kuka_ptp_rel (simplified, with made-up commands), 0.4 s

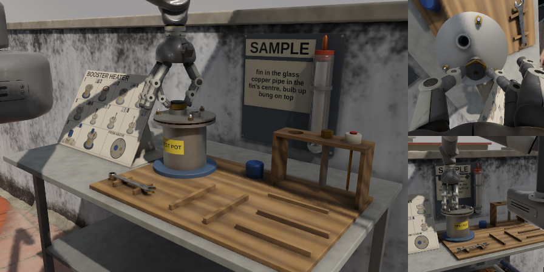R joints -60 66 -63 83 35 81 167, 642 252 212, -1 -3 -100, -94 34 -1, 40, tips 0 -33 175, 30 96 176, 0 30 178, -30 94 177. Torso joints 906. Base. Camera -30 -565 385, 67 70 -26, 72 -69 0

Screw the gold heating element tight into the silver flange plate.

PTP_REL {A1 0.41, A2 -0.71, A3 1.01, A4 0.11, A5 -0.51, A6 -0.86, A7 -3.24}
GRIP(41.2)
SET_thumb({thumb_x 0.0, thumb_y -20.6, thumb_z 5.9})
SET_middle({middle_x 0.0, middle_y 30.9, middle_z 10.8})
